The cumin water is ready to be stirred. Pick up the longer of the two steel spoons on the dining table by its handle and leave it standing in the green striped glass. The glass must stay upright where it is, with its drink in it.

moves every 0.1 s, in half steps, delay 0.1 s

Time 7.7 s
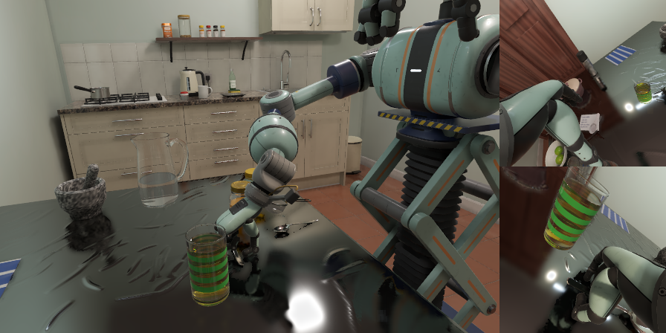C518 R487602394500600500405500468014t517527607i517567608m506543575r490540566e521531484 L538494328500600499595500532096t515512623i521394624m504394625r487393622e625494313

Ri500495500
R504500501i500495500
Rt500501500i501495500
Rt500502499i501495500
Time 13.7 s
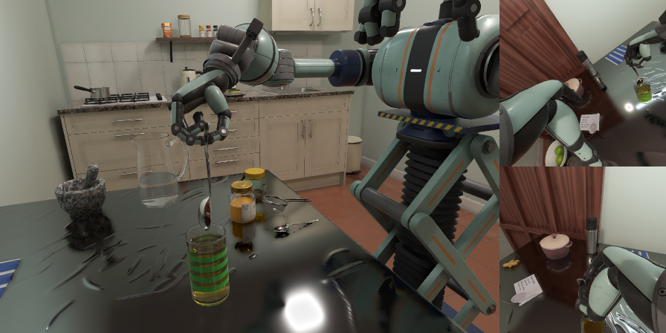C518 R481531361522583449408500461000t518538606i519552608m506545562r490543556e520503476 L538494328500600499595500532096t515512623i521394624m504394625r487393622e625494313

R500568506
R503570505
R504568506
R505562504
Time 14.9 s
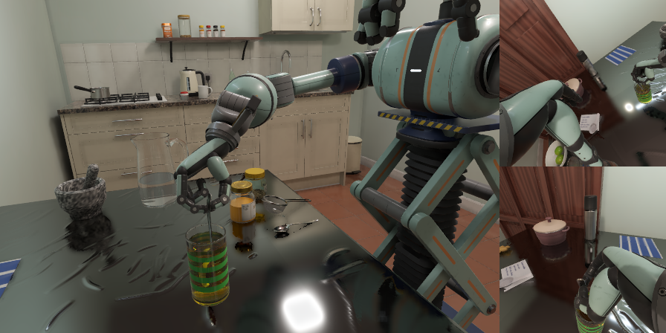C518 R479559363522583449408500460000t518538606i519552608m506545562r490543556e520517478 L538494328500600499595500532096t515512623i521394624m504394625r487393622e625494313

R506498502
R508502502
R508506502502500501500
R505506504
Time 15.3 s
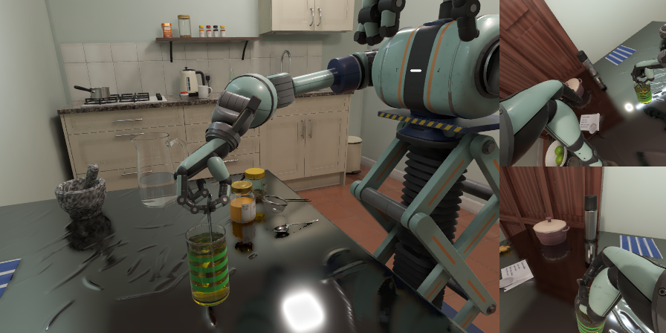C518 R480559363522583449408500460000t518538606i519552608m506545562r490543556e520518477 L538494328500600499595500532096t515512623i521394624m504394625r487393622e625494313

R505506504
R505506504
R505504504
R505498504
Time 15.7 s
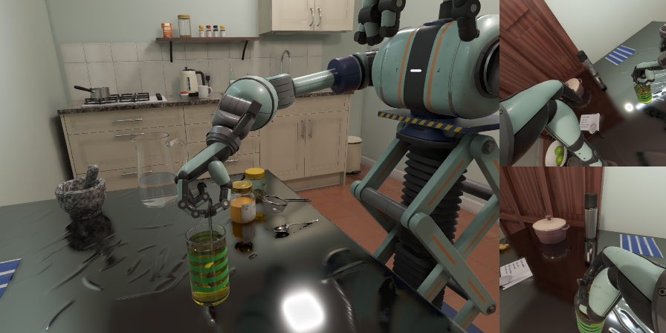C518 R480561363522584450408501460000t518538606i519552608m506545562r490543556e520518477 L538494328500600499595500532096t515512623i521394624m504394625r487393622e625494313

hold
L502500501
hold
hold
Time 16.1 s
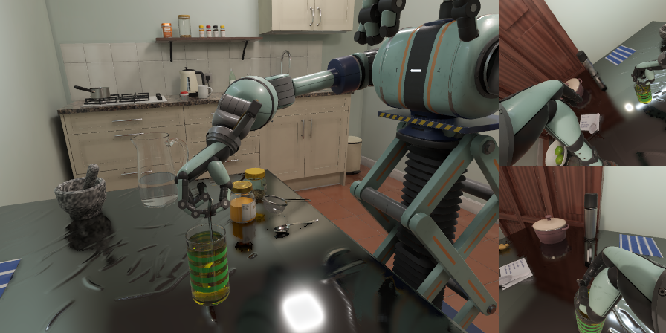C518 R480561363522584450408501460000t518538606i519552608m506545562r490543556e520518477 L538494328500600499595500532096t515512623i521394624m504394625r487393622e625494313

hold
Rt501505498i501494496
Rt500501500i500498499
Rt500499500i500501500
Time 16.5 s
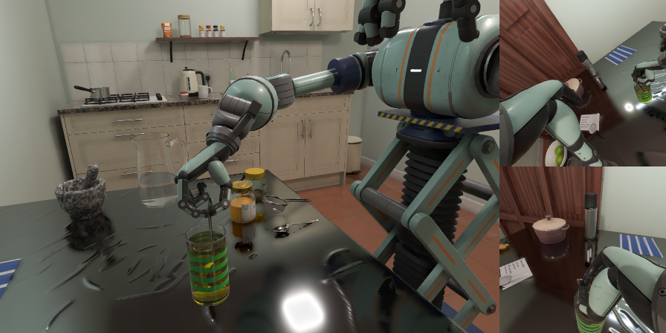C518 R480561363522584450408501460000t518538606i519552608m506545562r490543556e520518477 L538494328500600499595500532096t515512623i521394624m504394625r487393622e625494313

hold
Rt500499500i500501500
Rt500499500i500501500
Rt500496501i499504500
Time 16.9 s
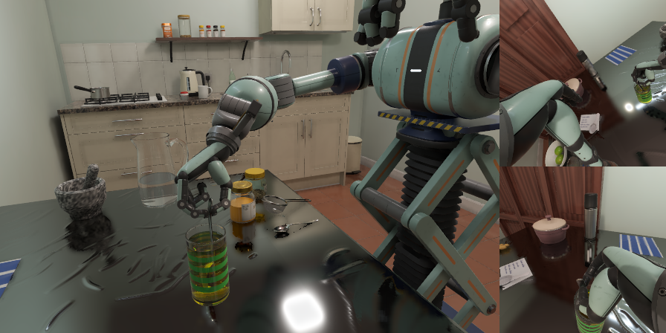C518 R480561363522584450408501460000t518537606i519553608m506545562r490543556e520518477 L538494328500600499595500532096t515512623i521394624m504394625r487393622e625494313

Rt500493501i499509499m500499504r500498503
Rt500493500i499509500r500499505
Rt500497500i499506500m500498507r500499505
Rm500499507r500499505
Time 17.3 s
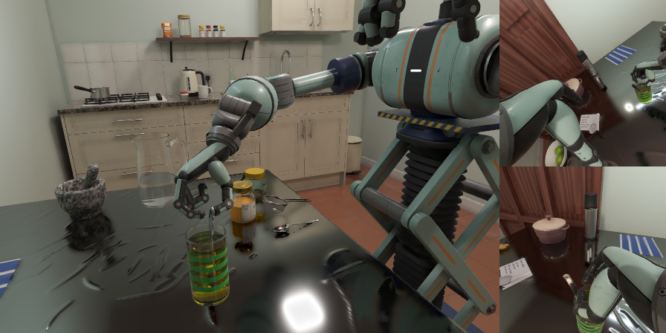C518 R480561363522584450408501460008t517530607i518562608m506544566r490542560e520518477 L538494328500600499595500532096t515512623i521394624m504394625r487393622e625494313

Rt500501500m500500506r500499504
R505494504t500499500i500502500m500500502r500499504
R504486508t500495500i500505499m500500502
R501474515t500499500i500501500m500500502
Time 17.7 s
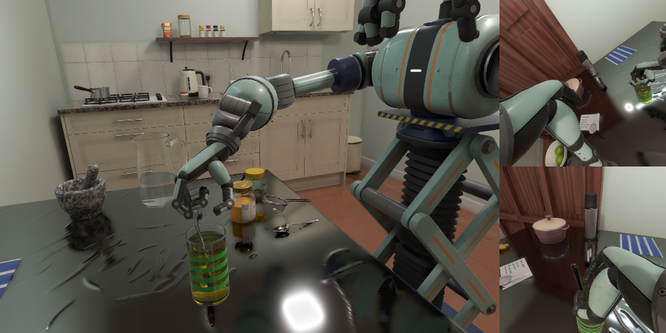C518 R480560363522584450408501460009t517530607i518564608m506543572r490541565e520518478 L538494328500600499595500532096t515512623i521394624m504394625r487393622e625494313

R496456524t499497500i499503500
R493440529
R490432532t499494500i499505500
R491434533t499492501i499507500
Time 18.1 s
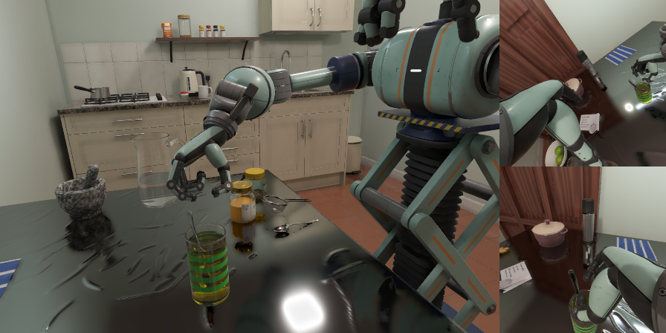C518 R478551368522584450408501461015t517526607i517568608m506543574r490541566e517512483 L538494328500600499595500532096t515512623i521394624m504394625r487393622e625494313

R493442529t499491501i499509500
R497454522t499494500
R500476513
R503492505499500502500t500499499
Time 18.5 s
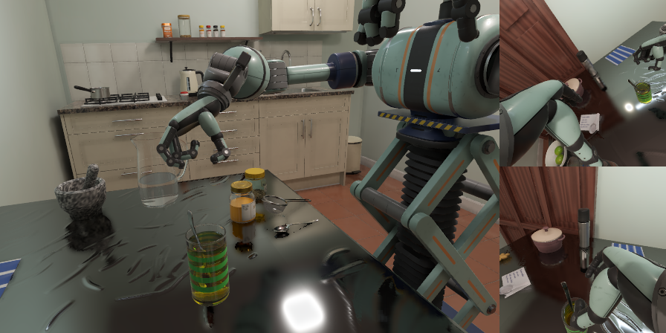C518 R475541373522584450408501461028t516517608i516577608m506543574r490541566e516508487 L538494328500600499595500532096t515512623i521394624m504394625r487393622e625494313

hold
hold
hold
hold
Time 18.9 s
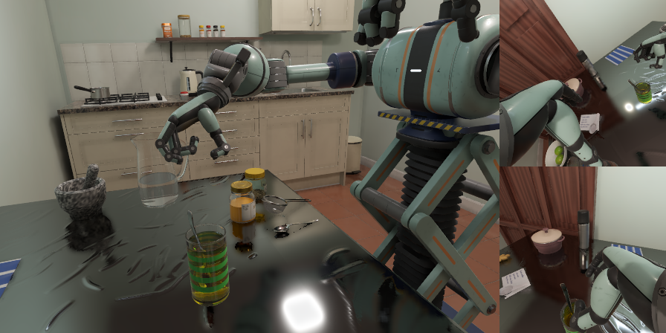C518 R475540373521584450408500461030t516516607i516578608m506543574r490541566e516508487 L538494328500600499595500532096t515512623i521394624m504394625r487393622e625494313

hold
hold
hold
hold
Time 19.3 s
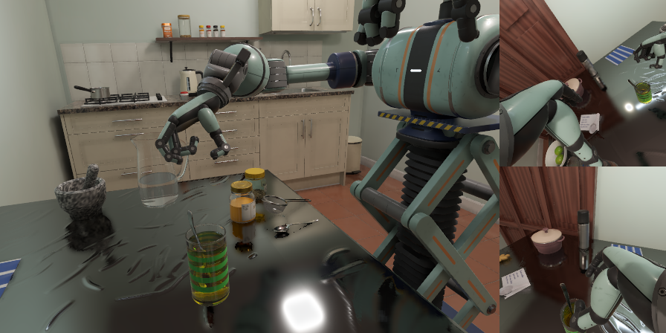C518 R475540373521584450408500461030t516516607i516578608m506543574r490541566e516508487 L538494328500600499595500532096t515512623i521394624m504394625r487393622e625494313

hold
hold
hold
hold
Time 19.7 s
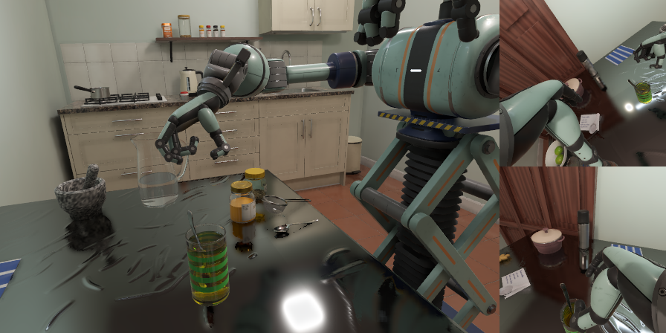C518 R475540373521584450408500461030t516516607i516578608m506543574r490541566e516508487 L538494328500600499595500532096t515512623i521394624m504394625r487393622e625494313

hold
hold
hold
hold
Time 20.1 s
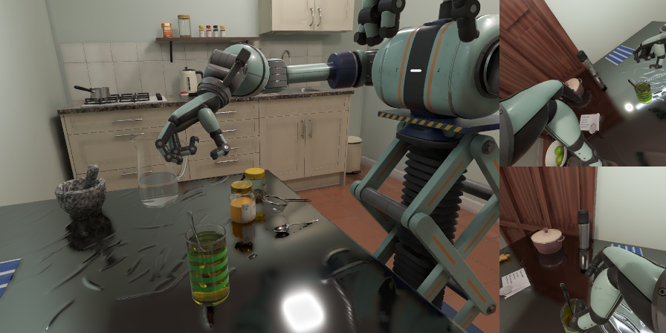C518 R475540373521584450408500461030t516516607i516578608m506543574r490541566e516508487 L538494328500600499595500532096t515512623i521394624m504394625r487393622e625494313

done
